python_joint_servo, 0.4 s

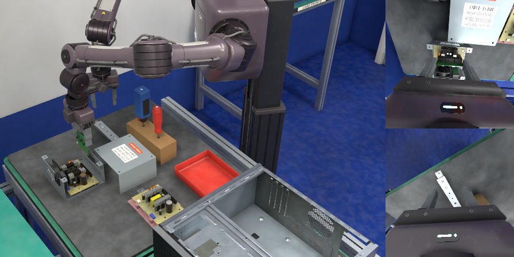R joints 101 22 -116 99 -67 6 69, 463 -80 102, 0 0 -100, -99 -11 0, 61. L joints 109 31 -120 88 -70 17 -6, 538 182 161, 0 -1 -100, -47 88 -1, 65. Torso joints 751. Base. Camera 445 1506 1183, -15 -78 -61, -98 18 2
right.servo_j([1.760, 0.392, -2.026, 1.721, -1.167, 0.111, 1.205])
right.gripper.move(0.061)
left.servo_j([1.906, 0.546, -2.097, 1.542, -1.224, 0.293, -0.111])
left.gripper.move(0.065)
torso.move(0.751)
base.move(0.000, 0.000, 0.000)

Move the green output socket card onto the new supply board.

right.servo_j([1.760, 0.390, -2.026, 1.720, -1.167, 0.111, 1.206])
left.servo_j([1.906, 0.548, -2.098, 1.542, -1.223, 0.293, -0.113])
left.gripper.move(0.055)
base.move(0.000, 0.000, 0.011)
